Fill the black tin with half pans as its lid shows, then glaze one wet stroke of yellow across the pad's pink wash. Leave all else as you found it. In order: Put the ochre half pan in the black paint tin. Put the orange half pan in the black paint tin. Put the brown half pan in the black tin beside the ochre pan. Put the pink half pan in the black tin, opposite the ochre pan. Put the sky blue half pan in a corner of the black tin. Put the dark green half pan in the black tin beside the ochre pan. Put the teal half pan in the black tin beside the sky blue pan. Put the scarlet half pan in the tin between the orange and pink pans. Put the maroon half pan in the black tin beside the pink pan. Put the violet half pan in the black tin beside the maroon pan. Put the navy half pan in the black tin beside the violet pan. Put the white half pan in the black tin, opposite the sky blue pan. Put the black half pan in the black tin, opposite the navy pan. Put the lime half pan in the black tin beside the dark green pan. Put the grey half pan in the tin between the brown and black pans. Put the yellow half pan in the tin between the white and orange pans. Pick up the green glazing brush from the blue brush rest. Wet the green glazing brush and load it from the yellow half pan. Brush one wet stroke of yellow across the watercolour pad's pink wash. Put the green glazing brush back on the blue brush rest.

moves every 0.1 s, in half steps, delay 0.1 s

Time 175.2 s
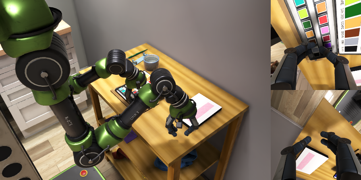C540 R528679395500600500402500521024t500479645i512521647m488520647e445675377 L488688449500600500597500526014t500517645i512490643m488482647e395671458

Li500494502
Lt500502500i500493503
Li500493503
L497504501t500503500i500492503
L497498501i500491504
L497490501t500504501i500489504m500498500
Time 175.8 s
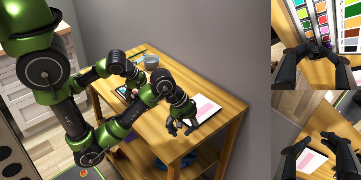C540 R528679395500600500402500521024t500479645i512521647m488520647e445675377 L488688449500600500597500526017t500519645i512488643m488481647e395671458

L494482506500498500500i500489504
L493476512500494500500t500503500
L487474529500486500500t500501500i500499500
L480478546500476500500t500499500i500503499
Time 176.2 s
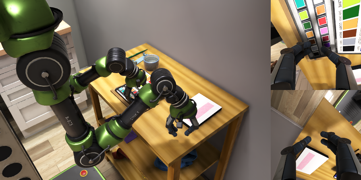C540 R528679395500600500402500521024t500479645i512521647m488520647e445675377 L488686450500600500596500527027t500522646i512478647m488479647e396671458

L473486565500468500500i500503499m500501499
L469492576500462500500
L466494581500458500500
L466496586500456500500
